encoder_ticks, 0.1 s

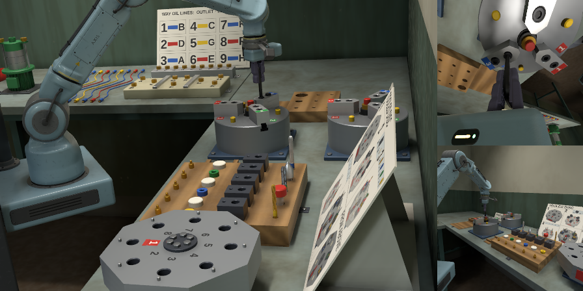R joints 14 36 2 78 -22 78 -132, 627 -129 184, 1 1 -100, -99 -14 -1, 7. Torso joints 457. Base. Camera -163 -1643 622, 37 86 -35, 90 -42 -9
2206,2455,2065,2936,1792,2933,542,7,457,0,0,2048

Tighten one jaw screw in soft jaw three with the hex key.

2197,2454,2050,2936,1801,2934,597,0,457,0,0,2048
